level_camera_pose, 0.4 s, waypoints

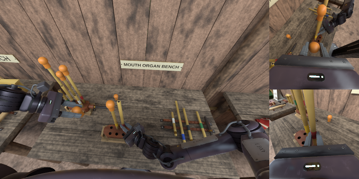R -63 604 245, -66 37 66, 70 0 71, 15. L -245 412 231, 70 69 19, 27 -1 -96, 36. Base. Camera 732, 0 76 65, 100 0 0
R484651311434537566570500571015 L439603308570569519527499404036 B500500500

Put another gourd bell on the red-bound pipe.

R484651311434537565570499571030 L439603308570569519527499404000
